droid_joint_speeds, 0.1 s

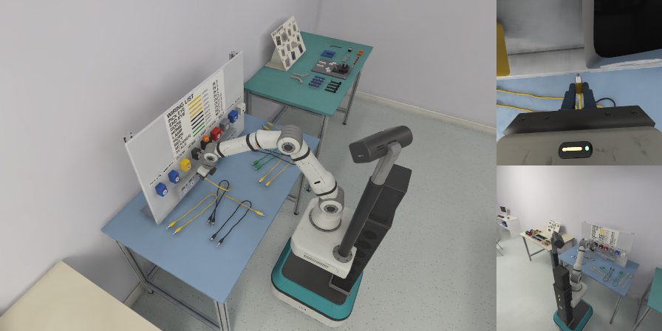R joints -16 30 89 -8 43 21, 685 162 94, 34 0 -94, 0 -100 0, 13. Torso joints 349. Base. Camera -20 948 1254, 34 -60 -72, -87 -49 0

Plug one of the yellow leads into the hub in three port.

[0.02, 0.07, -0.11, 0.02, 0.04, -0.04, 1.00, 0.000, 0.000, 0.000, 0.00]
